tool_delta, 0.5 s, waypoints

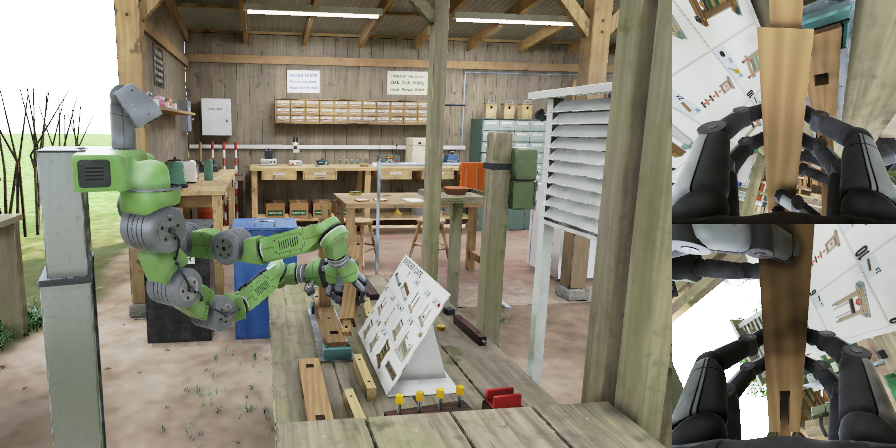R 57 443 1611, 96 -10 -27, 21 87 45, 33, tips 19 -23 145, 18 25 146, -18 24 146, -18 -24 145. L 46 494 1516, 23 86 46, -97 15 20, 32, tips 19 23 145, 18 -25 146, -18 -25 146, -18 23 145. Base. Camera 1364, 0 18 98, 100 -1 0

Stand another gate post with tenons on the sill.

R500499500500500500522t500488501i500512500m500513501r500488501 L500499499500500500486t500455471i500560451m500560452r500443453 B500500500
